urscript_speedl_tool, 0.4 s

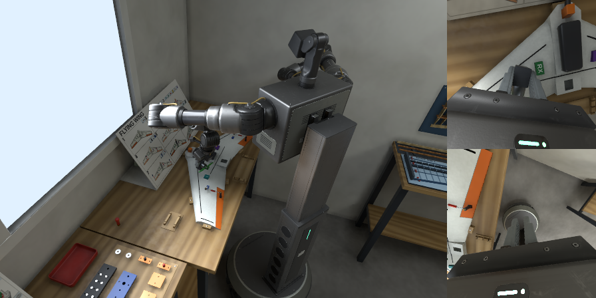R 389 945 1497, 0 100 0, 98 0 22, 12. L -81 1001 1136, -26 93 25, 67 -2 74, 29. Base. Camera 1116, 3 62 78, 100 -4 0

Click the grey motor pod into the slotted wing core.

speedl(in_tool([0.000, 0.000, 0.000, 0.00, 0.00, 0.00]), a=5) # right
rq_move(228) # right
speedl(in_tool([-0.023, 0.213, -0.008, 0.17, 0.00, -0.41]), a=5) # left
rq_move(255) # left
set_base([0.000, 0.000, 0.000])
